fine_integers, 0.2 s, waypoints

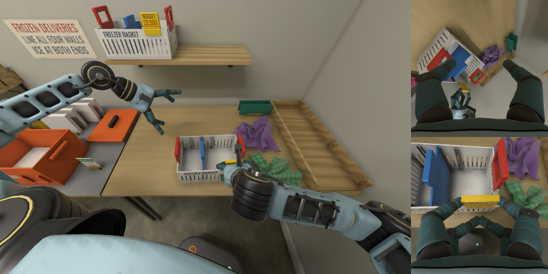R 383 18 140, 64 18 -75, 37 -92 9, 52, tips 18 -32 130, 19 36 131, -19 5 123, -19 -4 123. L 464 301 250, 47 -49 -73, 80 -11 59, 79, tips 18 48 131, 19 -47 131, -19 -81 124, -19 80 124. Base. Head 20 48. Camera 126 29 569, 62 23 -75, 35 -94 0
38268,1848,13990,-28336,-5971,-10920,5207,1819,-3234,12987,1857,3592,13123,-1857,454,12332,-1857,-447,12328,46383,30069,25034,19169,14372,1134,7903,1835,4781,13132,1857,-4742,13146,-1857,-8056,12387,-1857,8033,12425,0,0,0,3550,8398

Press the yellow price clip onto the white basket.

38275,1912,13442,-28335,-5966,-10922,3707,1846,1470,10585,1457,-2806,8224,-1857,-2902,9228,-1857,2903,9226,46386,30079,25029,19169,14373,1132,7884,1832,4794,13136,1857,-4779,13140,-1857,-8051,12392,-1857,8058,12409,14,1,-3,3554,8414
